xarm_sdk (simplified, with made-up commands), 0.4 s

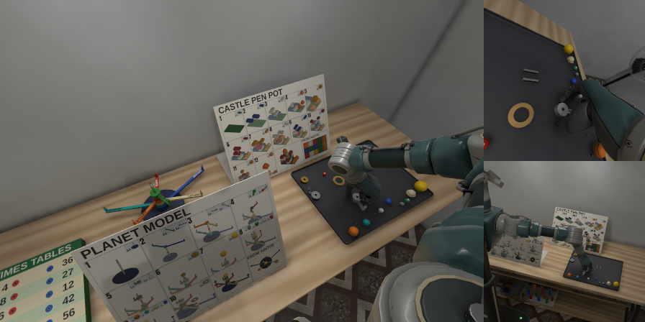R 344 -559 23, -1 0 -100, -50 -87 0, 35, tips 15 22 125, 24 72 125, 6 72 125, -10 40 66, -22 39 60. Base. Head -24 50. Camera 123 -38 702, 59 -26 -77, -41 -91 0
arm.set_servo_cartesian([343.5, -558.8, 22.6, 179.8, 0.6, -29.9])
arm.set_gripper_position(306)
arm.move_thumb(15.1, 22.3, 124.7)
arm.move_index(23.8, 71.8, 125.4)
arm.move_middle(6.5, 71.9, 125.3)
arm.move_ring(-9.7, 40.2, 66.0)
arm.move_little(-21.6, 39.4, 59.6)
base.move(0.0, 0.0, 0.0)
head.move(-24.0, 49.9)

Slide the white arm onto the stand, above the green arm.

arm.set_servo_cartesian([343.1, -558.4, 20.3, 179.8, 0.6, -29.9])
arm.set_gripper_position(239)
arm.move_thumb(15.1, 29.3, 124.7)
arm.move_index(23.8, 66.8, 125.3)
arm.move_middle(6.5, 66.9, 125.2)
arm.move_ring(-10.5, 40.0, 66.3)
arm.move_little(-21.5, 39.4, 59.7)
